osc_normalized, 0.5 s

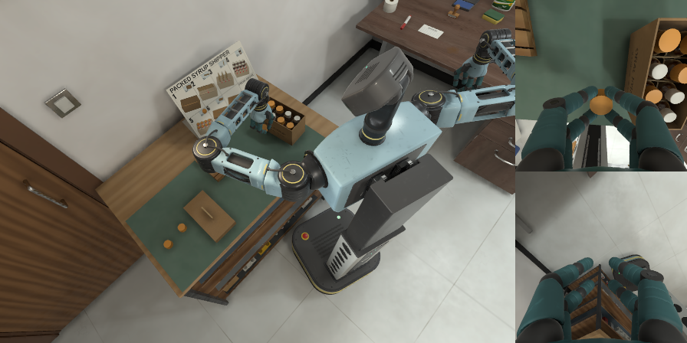R 189 -647 169, 0 0 -100, -95 32 0, 20, tips 19 -18 131, 19 18 131, -19 18 131, -19 -18 131. L 453 155 168, -1 0 -100, 38 -92 -1, 8, tips 19 12 130, 19 -12 130, -19 -12 130, -19 13 130. Base. Camera -236 411 1148, 46 -12 -88, -46 -88 -12

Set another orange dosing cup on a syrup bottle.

[-0.001, -0.002, -0.001, 0.000, 0.000, 0.000, 0.64, 0.000, 0.000, 0.000, 0.000, 0.000, 0.000, 0.000, 0.000, 0.000, 0.000, 0.000, 0.000, 0.221, -0.463, 0.000, 0.000, 0.000, 0.000, 1.00, 0.000, 0.000, 0.000, 0.000, 0.000, 0.000, 0.000, 0.000, 0.000, 0.000, 0.000, 0.000, 0.000, 0.000, 0.000]
